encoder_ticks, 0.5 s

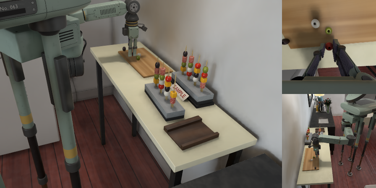R joints -63 97 82 95 82 97 -2, 738 133 66, 0 0 -100, -52 -86 0, 23. Torso joints 597. Base. Camera -249 -710 598, 67 52 -53, 63 -78 4
1335,3149,2982,3131,2985,3151,2022,23,597,0,0,2048

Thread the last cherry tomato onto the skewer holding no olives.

1346,3278,2906,3121,2847,3211,1979,22,596,0,0,2048
